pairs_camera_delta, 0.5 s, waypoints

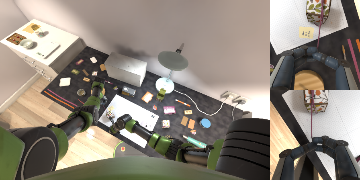R -145 288 940, -11 26 96, 79 -56 25, 0, tips 0 -3 128, 12 2 131, -12 2 131. L -272 119 1031, 20 62 76, -82 53 -21, 0, tips 0 3 128, 12 -3 131, -12 -2 131. Base. Head 0 62. Camera 1015, 0 -47 -88

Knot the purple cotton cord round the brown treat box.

R: position x=+6 y=+9 z=+0 rotation rx=-0.3 ry=+0.1 rz=-0.3 thumb thumb_x=+0 thumb_y=+7 thumb_z=-4 index index_x=+0 index_y=-7 index_z=-4 middle middle_x=+0 middle_y=-7 middle_z=-4 | L: position x=+0 y=-3 z=+4 rotation rx=+0.1 ry=+0.0 rz=+0.0 thumb thumb_x=+0 thumb_y=-7 thumb_z=-5 index index_x=+0 index_y=+8 index_z=-5 middle middle_x=+0 middle_y=+7 middle_z=-5 | base forward=+0 left=+0 turn_left=+0.0
